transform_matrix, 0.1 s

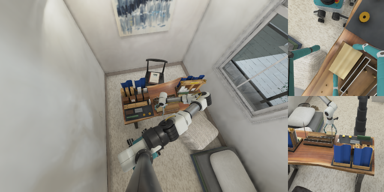R 253 -420 831, -21 6 -98, 93 -29 -21, 108, tips 0 -58 200, 54 29 199, -54 29 199. Base. Camera 27 -44 2011, 39 -22 -89, -50 -86 0
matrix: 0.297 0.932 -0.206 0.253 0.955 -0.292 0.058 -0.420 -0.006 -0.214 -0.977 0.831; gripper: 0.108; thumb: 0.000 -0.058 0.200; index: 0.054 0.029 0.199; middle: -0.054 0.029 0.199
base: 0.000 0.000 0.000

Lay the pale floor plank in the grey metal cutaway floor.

matrix: 0.297 0.932 -0.208 0.247 0.955 -0.292 0.056 -0.428 -0.009 -0.215 -0.977 0.817; gripper: 0.093; index: 0.037 0.025 0.199; middle: -0.036 0.026 0.199
